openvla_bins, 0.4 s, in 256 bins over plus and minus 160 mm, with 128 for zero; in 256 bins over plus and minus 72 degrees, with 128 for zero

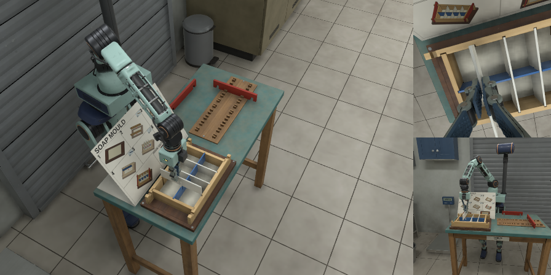R -119 145 1549, 0 65 76, 48 -67 57, 4. Base. Camera 1395, -1 -65 -76

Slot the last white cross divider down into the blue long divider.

128 133 134 128 128 128 0 128 128 128
